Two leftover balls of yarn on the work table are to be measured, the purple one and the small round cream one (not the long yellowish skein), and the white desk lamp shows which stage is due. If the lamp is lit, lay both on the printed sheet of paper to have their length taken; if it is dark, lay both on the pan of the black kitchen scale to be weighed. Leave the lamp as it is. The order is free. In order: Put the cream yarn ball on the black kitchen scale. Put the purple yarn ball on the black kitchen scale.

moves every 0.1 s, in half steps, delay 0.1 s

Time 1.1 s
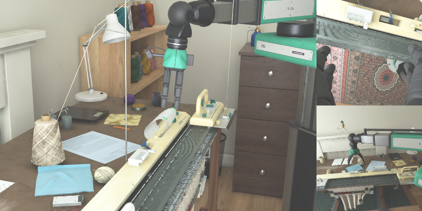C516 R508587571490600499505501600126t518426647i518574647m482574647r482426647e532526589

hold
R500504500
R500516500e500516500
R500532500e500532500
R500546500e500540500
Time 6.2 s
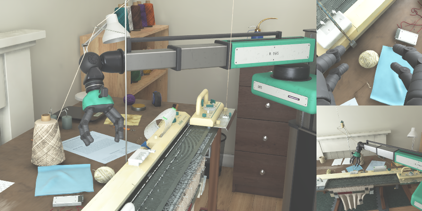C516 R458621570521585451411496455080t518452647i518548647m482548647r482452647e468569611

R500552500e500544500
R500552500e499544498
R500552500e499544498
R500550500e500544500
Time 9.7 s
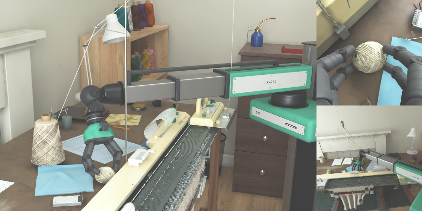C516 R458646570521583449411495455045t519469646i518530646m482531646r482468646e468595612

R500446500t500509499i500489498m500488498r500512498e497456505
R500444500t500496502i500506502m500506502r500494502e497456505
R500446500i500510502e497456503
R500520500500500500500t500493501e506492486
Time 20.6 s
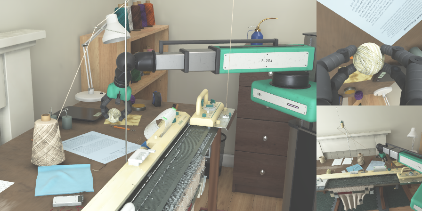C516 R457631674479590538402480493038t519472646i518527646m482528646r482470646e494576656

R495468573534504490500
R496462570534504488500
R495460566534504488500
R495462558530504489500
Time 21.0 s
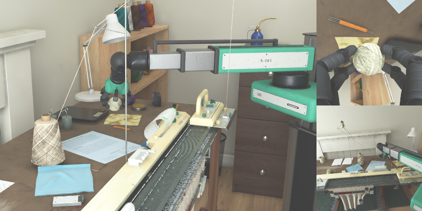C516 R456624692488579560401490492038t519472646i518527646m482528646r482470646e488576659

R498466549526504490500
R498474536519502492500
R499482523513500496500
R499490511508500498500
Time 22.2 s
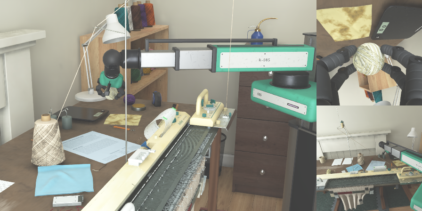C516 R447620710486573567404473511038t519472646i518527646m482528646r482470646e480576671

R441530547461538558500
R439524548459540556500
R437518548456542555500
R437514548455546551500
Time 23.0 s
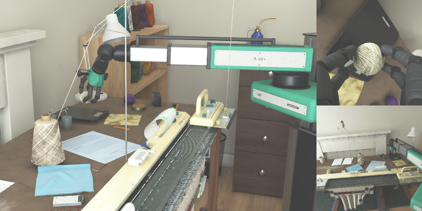C516 R420628729458585533470452583038t519472646i518527646m482528646r482470646e471576703

R431492548448550537500
R436492545453544531500
R447494537458536525500
R461494529467528516500
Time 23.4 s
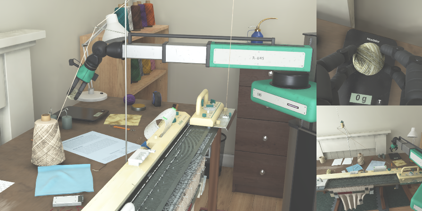C516 R405627738447583518511485598038t519472646i518527646m482528646r482470646e463576720

R474494518480518510500
R488496508489508505500
hold
hold
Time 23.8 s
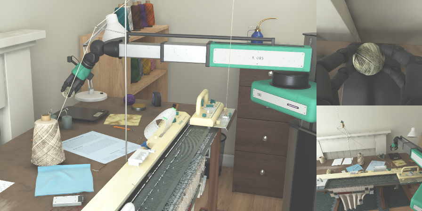C516 R400626742443581513523501597038t519472646i518527646m482528646r482470646e459576728

Rm500496500
hold
hold
R500504500
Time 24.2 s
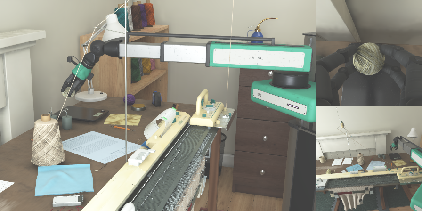C516 R400626741443581513523501597039t519472646i518527646m482529646r482471646e459576728

R500516500e499516498
R500534500e498532499
R500548500m500495499e496542499
R500556500e494546500
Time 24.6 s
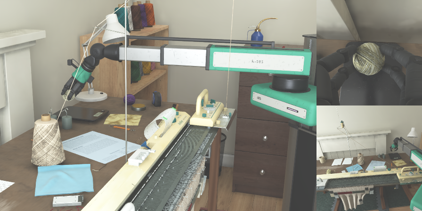C516 R400631741443581513523500597039t519472646i518527646m482529646r482471646e459579728

R500556500e492544500
R500552500e496544499
R500540500e503544497
R500524500e506528498
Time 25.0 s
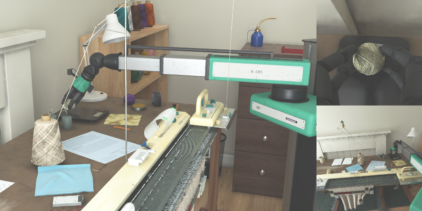C516 R400641741444582513523500597039t519472646i518527646m482529646r482471646e458590728

hold
Rm500496499
hold
hold
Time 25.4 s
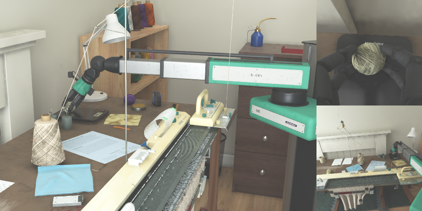C516 R400643741443581513523500597039t519472646i518527646m482529646r482470646e459593728

Ri500499500m500497500r500504499
Rm500499500r500501500
Rt500499500i500501500m500501500r500499500
Rt500497500i500503500m500502500r500497500
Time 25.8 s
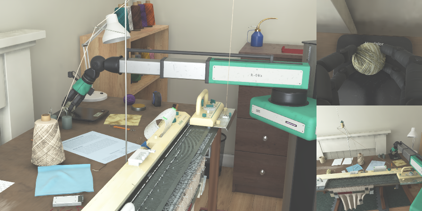C516 R400643741443581513523500597039t519472646i518527646m482530646r482470646e459593728

Rt500496500i500504500m500504500r500496500
Rt500494500i500507500m500506500r500495500
Rt500490500i500514500m500511500r500491500
Rt500491501i500512501m500509500
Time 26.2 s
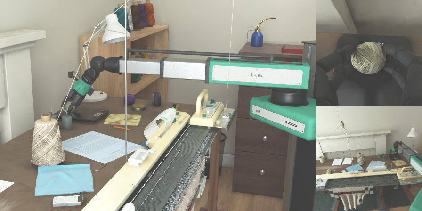C516 R400643741443581513523500597055t519464646i518535646m482536646r482464646e459593728

Ri500507501
hold
Rt499499500
hold
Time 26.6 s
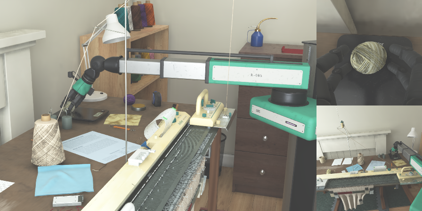C516 R400643741443581513523500597068t519459647i518542647m482542646r482459646e459593728

hold
R500498500
R500488500e499488498
R500470500e499472498
R500456500e501460498
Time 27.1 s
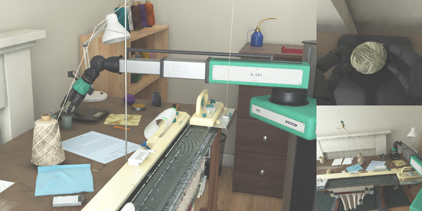C516 R400642741443581513523500597068t518458646i518542647m482542646r482459646e459592728

R500446500e506456498
R500444500e508456498
R500446500e504456499
R500456500e498456499
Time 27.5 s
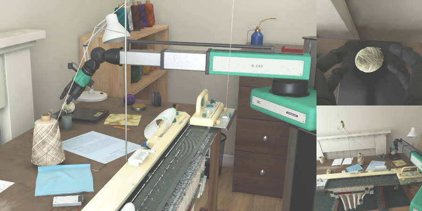C516 R400630741442580513523500597068t518458646i518542647m482542646r482459646e460580728

R500472500e494466500
hold
hold
hold
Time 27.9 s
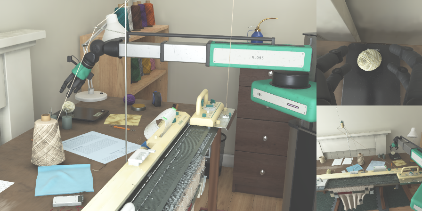C516 R400625741443581513523500597068t518458646i518542647m482542646r482459646e459575728

hold
R516500510500502500500t500497500i500502500m500503500r500497500
R532500522500506500500
R554500534500510500500i500502500r500497500
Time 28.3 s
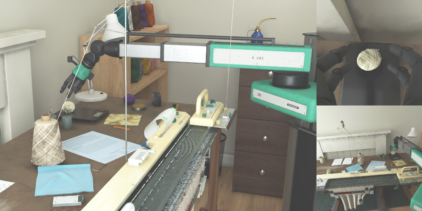C516 R401626742443581513523500597069t518458646i518542647m482542646r482458646e460576728

R570502544501512498500
R580502551501514498500
R583502554501514498500
R585502553501514498500
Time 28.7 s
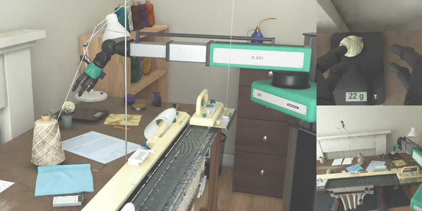C516 R415626752445582518532500595073t518456646i518544647m482545646r482456646e473576734

R585502558501514498500
R583502558501514498500
R583502558501514498500
R581502559501514496500
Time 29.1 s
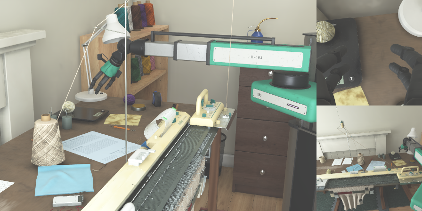C516 R434626765449582525541499591073t518456646i518544647m482545646r482456646e489576741

R579504562501514496500
R580504563501514496500
R577504562501514496500
R569502556501512496500
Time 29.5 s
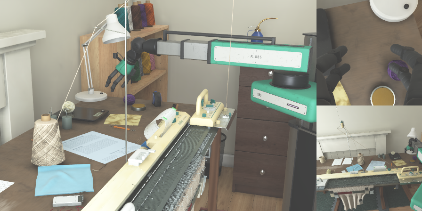C516 R452627779454583530550497586073t518456646i518544647m482545646r482456646e503576750

R559502549499510498500
R542502535499508498500
R528502523501506498500
R514500510
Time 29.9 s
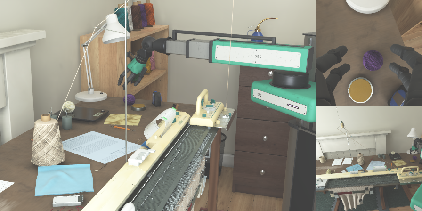C516 R465628789457584533557497582073t518456646i518544647m482545646r482456646e512576757

R503500503
hold
hold
hold
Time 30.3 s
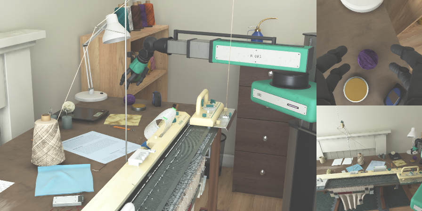C516 R466628791459584534558496581073t518456646i518544647m482545646r482456646e513576758

R500510500e500510500
R500524500e500524500
R500540500e499536502
R500552500e495542504
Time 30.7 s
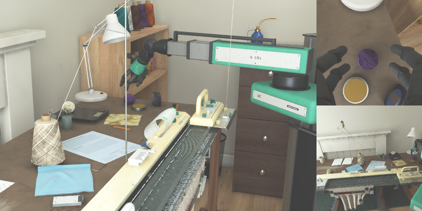C516 R466631791459584534558496581073t518456646i518544647m482545646r482456646e513580757

R500560500e494544506
R500556500e495544504
R500552500e498544501
R500548500e502544499
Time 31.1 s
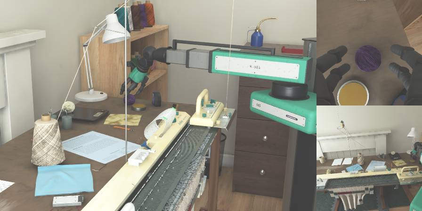C516 R466642791460585533558496581073t518456646i518544647m482545646r482456646e513591758

R500538500e505542496
hold
hold
R500498500
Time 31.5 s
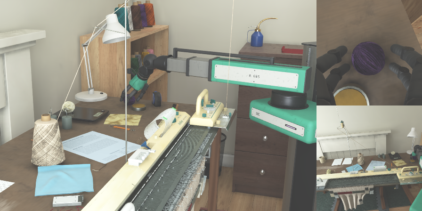C516 R466648791459584534558496581073t518456646i518544647m482545646r482456646e513596757

hold
hold
Rt500508500i500493500m500492500r500508500
Rt500512500i500488500m500488500r500512500
Rt500512500i500488500m500488500r500512500
